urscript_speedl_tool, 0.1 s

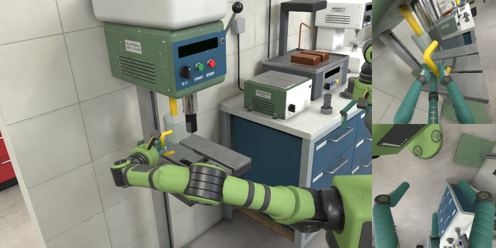R 496 477 904, 0 100 0, -100 0 6, 102. L -124 548 1007, 39 14 91, 92 1 -40, 20. Camera 727, -3 43 90, 100 7 0

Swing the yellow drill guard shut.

speedl(in_tool([0.000, 0.000, 0.000, 0.00, 0.00, 0.00]), a=5) # right
rq_move(0) # right
speedl(in_tool([0.003, 0.093, 0.017, 0.26, 0.00, -0.04]), a=5) # left
rq_move(225) # left
